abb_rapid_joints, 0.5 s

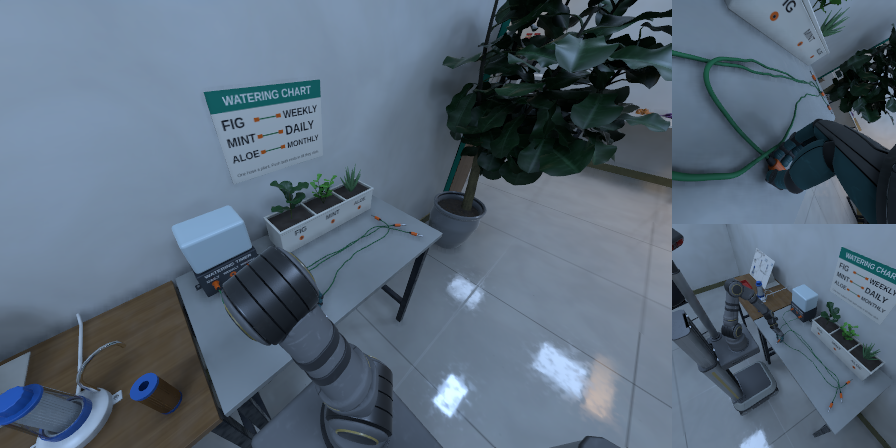R joints -38 22 -35 137 -50 37 117, 346 -97 14, -18 -8 -98, 30 -95 3, 15, tips 13 25 105, 17 54 107, 4 52 106. Torso joints 525. Base. Camera 4 103 688, 59 -50 -63, -65 -76 0
MoveAbsJ [-37.8,21.7,-35.3,136.8,-50.2,37.0,117.1], vmax, fine, tool0;
g_MoveTo 15.4;
Set_thumb [12.7,24.7,104.7];
Set_index [17.4,53.6,106.5];
Set_middle [3.8,51.7,105.5];
Set_torso [524.9];
Set_base [0.0,0.0,0.0];

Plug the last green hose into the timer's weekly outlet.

MoveAbsJ [-37.1,14.4,-33.9,134.4,-46.6,43.4,105.9], vmax, fine, tool0;
g_MoveTo 0.0;
Set_thumb [13.4,33.9,101.7];
Set_index [17.6,43.2,103.4];
Set_middle [3.9,48.9,104.3];
